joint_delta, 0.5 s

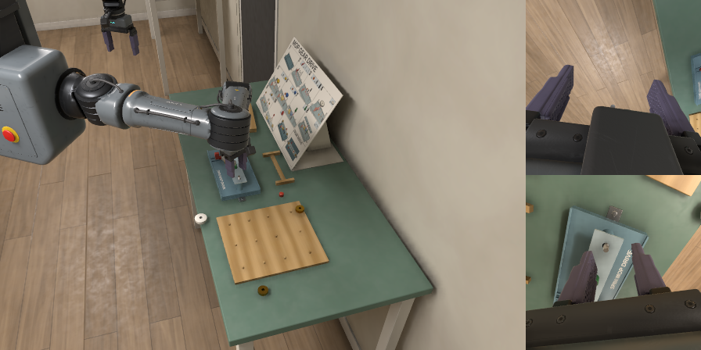R joints 102 95 -118 117 -76 -8 47, 301 -494 119, 0 0 -100, -91 42 0, 44. L joints 124 4 -115 77 -77 38 160, 529 20 372, 0 0 -100, 0 -100 0, 94. Torso joints 608. Base. Camera -751 -927 1067, 72 23 -65, 31 -95 0

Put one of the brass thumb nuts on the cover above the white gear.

R337695616528551494038500 L499500500501501498501500 T501
